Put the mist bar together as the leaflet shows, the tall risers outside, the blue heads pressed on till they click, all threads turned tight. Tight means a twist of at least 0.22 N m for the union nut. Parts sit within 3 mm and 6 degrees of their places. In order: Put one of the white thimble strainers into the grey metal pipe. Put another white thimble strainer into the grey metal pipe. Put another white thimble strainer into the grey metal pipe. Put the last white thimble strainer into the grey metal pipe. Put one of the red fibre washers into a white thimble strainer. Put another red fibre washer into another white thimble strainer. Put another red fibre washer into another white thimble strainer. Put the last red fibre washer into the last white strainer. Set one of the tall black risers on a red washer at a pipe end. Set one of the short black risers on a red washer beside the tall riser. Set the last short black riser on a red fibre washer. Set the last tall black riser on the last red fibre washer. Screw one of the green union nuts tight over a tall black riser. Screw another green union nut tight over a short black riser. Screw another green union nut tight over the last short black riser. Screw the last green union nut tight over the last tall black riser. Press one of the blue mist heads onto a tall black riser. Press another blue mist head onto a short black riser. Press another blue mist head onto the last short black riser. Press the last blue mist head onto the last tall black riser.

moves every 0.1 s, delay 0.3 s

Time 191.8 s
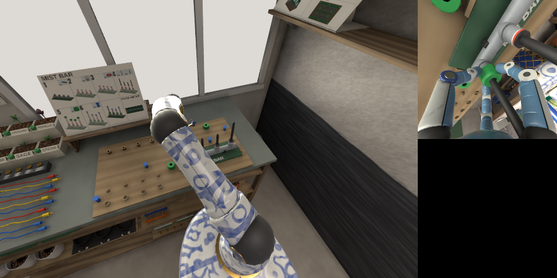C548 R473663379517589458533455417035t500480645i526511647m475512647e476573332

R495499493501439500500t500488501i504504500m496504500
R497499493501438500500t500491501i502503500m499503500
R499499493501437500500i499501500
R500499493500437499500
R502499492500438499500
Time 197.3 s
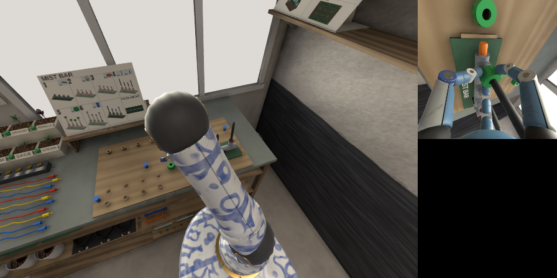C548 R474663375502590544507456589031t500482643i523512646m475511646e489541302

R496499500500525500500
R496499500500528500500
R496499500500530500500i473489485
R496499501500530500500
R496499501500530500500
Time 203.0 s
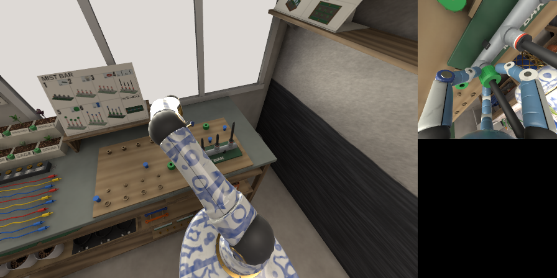C548 R473664379521590461543456421037t500479643i525511646m472514647e475573331

R499457499t500493502
R500447499506500503500t500496501m500501500
R501443498517500509500
R502443497525500513500t500498500i501501500
R503444496526500513500m500501500
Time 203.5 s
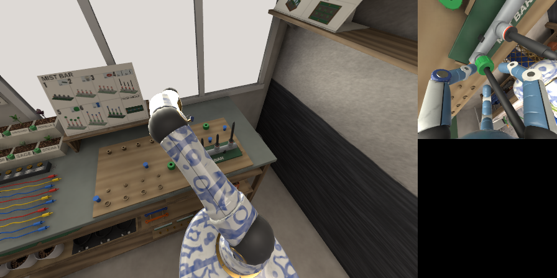C548 R473650379520590462541457420049t500469646i529516646m470516647e478564326

R499453500520493511500
R492472507509477506500
R487490513502463501500
R484500513500455499500
R485502509500452500500
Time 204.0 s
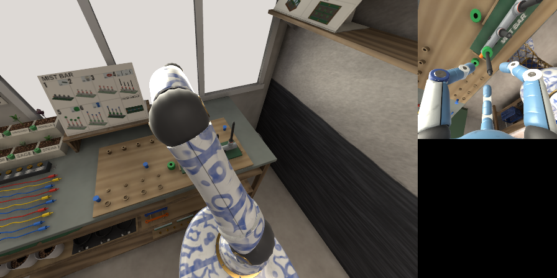C548 R472623380500600499552499415052t500466646i530517647m471517647e492540305

R486504507500450501500
R486507505500450501500
R487508503501450500500
R488509500501451500500
R489510498500451501500
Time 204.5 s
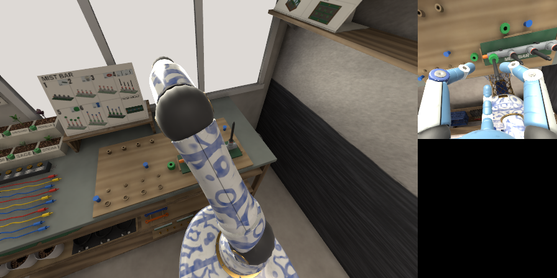C548 R464623385501600499598499482052t500466646i530517647m471517647e491543311

R489512496500450501500
R490514494500450500500
R491517491500450500500
R491519490500451500500
R492522488500451500500
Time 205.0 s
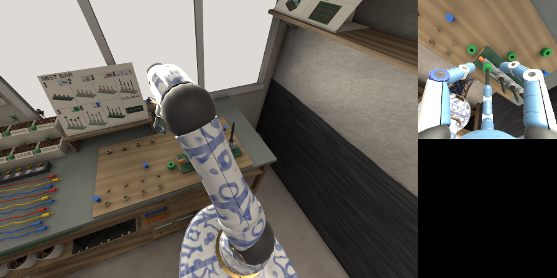C548 R458629385500600500575500567052t500466646i530517647m471517647e493544314

R493526485500450500500
R494531482500451500500
R495538480500452500500
R496544481500457500500
R498548484500467501500
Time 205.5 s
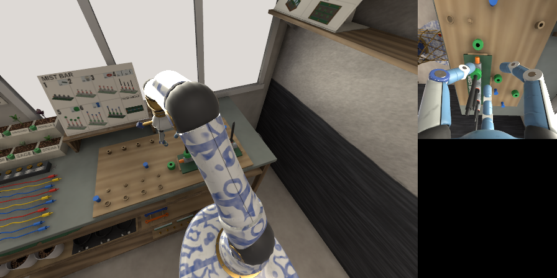C548 R454641378500600500494500600052t500466646i530517647m471517647e494544315

R499545488499479501500
R500536493500489500500
R500523498500496500500
R501510499
R500502500
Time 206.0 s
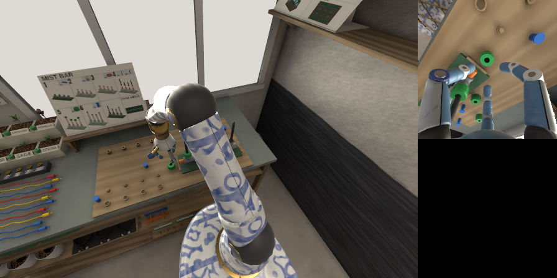C548 R452666370499600500438500578052t500466646i530517647m471517647e492549321

hold
R500500500
R501502500
R500508501
R500513501500499500500
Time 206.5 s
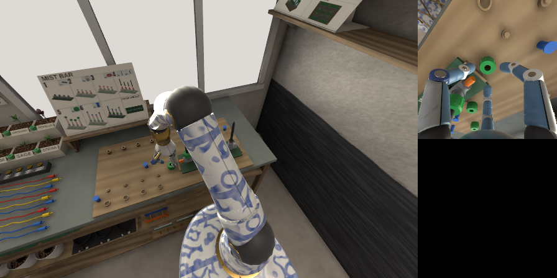C548 R452668369499600499437500578052t500466646i530517647m471517647e491551323

R500516501
R500516500
R500514500
R500511500t500504500i496498500m505497500
R500507500t500510500i491495500m509494500
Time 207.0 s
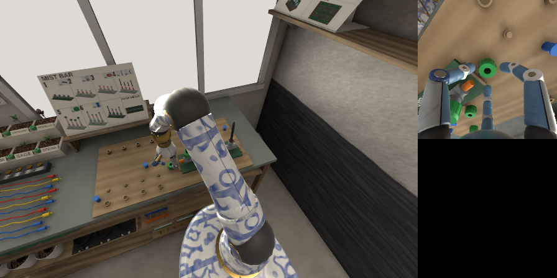C548 R452674370499600499436500577052t500466646i530517647m471517647e489554325

R500503500t500511500i490494500m510494500
R500501500t500501500i497499499m503498499
Rt500505498i492496497m508495496
Rt500510496i486493494m514492493
Rt500513495i483491492m517491492
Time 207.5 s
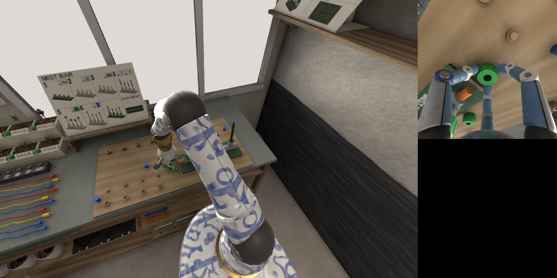C548 R452678370499600499436500577035t500475646i523513647m478513647e488556327

Ri485491493
hold
hold
R500493500i484492493
R500486500
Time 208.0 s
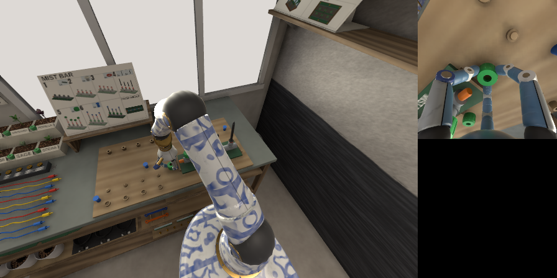C548 R452679370499600499436500577032t500476646i521512646m480512646e488556327

R501477499
R502469499500499500500
R504456498500495500500
R506448496500491500500
R510445494500486500500
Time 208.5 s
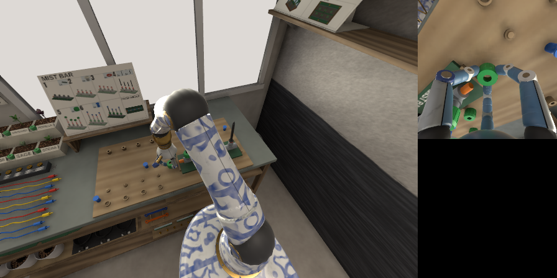C548 R452672370499600500436500577032t500476646i521512646m480512646e491551323

R515445494500480499500
R522447493500470499500
R527451493499462499500
R530458495499455499500
R531466498499450499500
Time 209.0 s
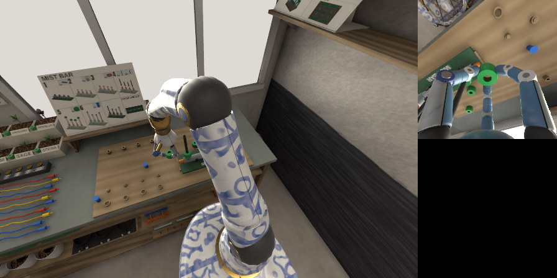C548 R458644367499600500419499558032t500476646i521512646m480512646e504538311

R531476502499448499500
R530483506500448499500
R529489510500448499500
R528493514500448499500
R526497518500448499500
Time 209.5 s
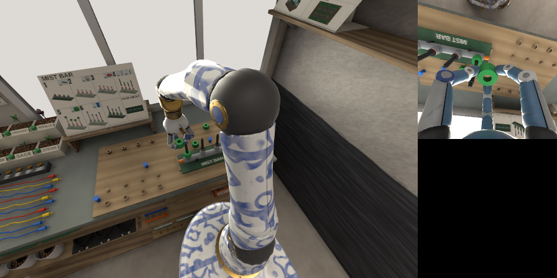C548 R475625367499600499405498468032t500476646i521512646m480512646e516532303

R524501522500448499500
R522504526500449499500
R519506528500452499500
R515506525500461499500
R510505520501472500500
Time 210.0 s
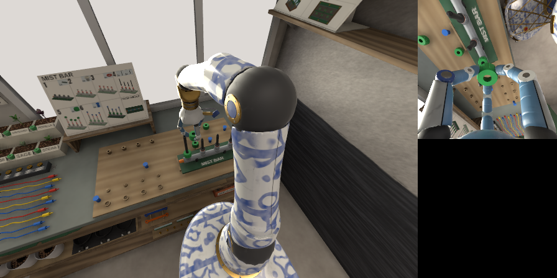C548 R487624375500600499462499408032t500476646i521512646m480512646e520534308

R505503511501486500500
hold
hold
hold
R499507498501500500500
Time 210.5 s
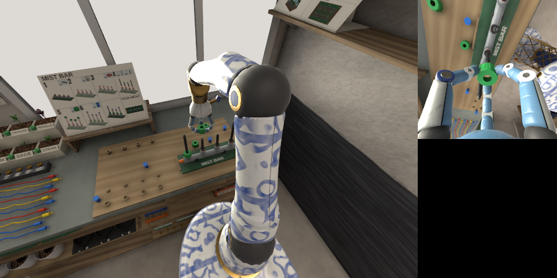C548 R493626385500600499513499401032t500476646i521512646m480512646e522537315

R498514496501500499500
R499521497501500499500e494501502
R500525499
R500526500
R500524500
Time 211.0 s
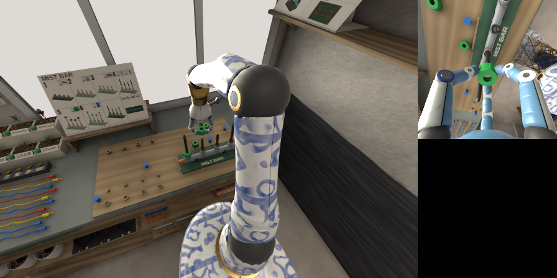C548 R492630384501600500513500401032t500476646i521512646m480512646e521537315

R500520499
R500516500
R500512500
R500509500
R500507500
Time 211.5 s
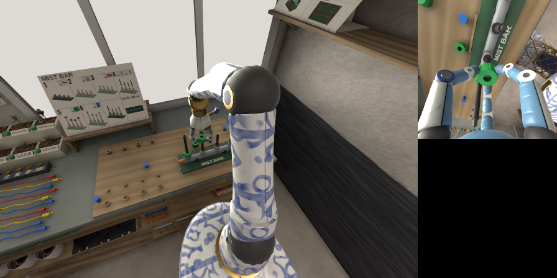C548 R492644384502600500512500401032t500476646i521512646m480512646e520539319

R500505500
R500503500
R500503500
hold
hold
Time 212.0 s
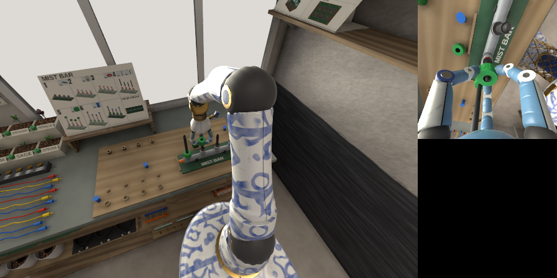C548 R492647384501600500512500401032t500476645i521512646m480512646e519540321

R500500500
R500497500
R500497500
hold
Ri484493493m515491494
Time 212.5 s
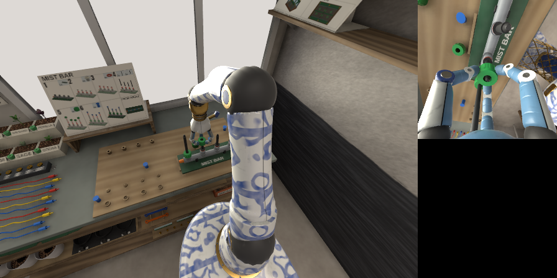C548 R492646384502600500512500401032t500476646i521512646m480512646e519540320

R500499500
hold
hold
R501499500
Ri485491493m516492492
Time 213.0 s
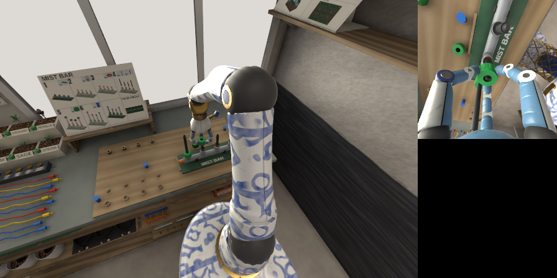C548 R492646384501600500512500401032t500476645i521513646m479511646e519540320

R501501500
R500503500
R500505500
R500504500
R500502500
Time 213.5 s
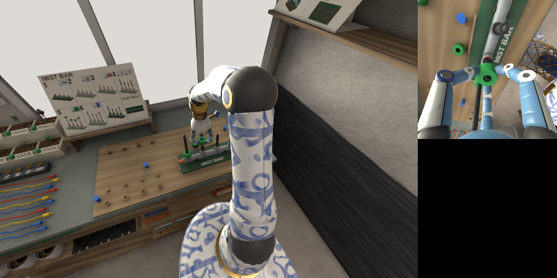C548 R492646384501600500512500401032t500476646i521512646m479512646e520540320

R500501500
hold
hold
R500506500
R500512500
R500518500
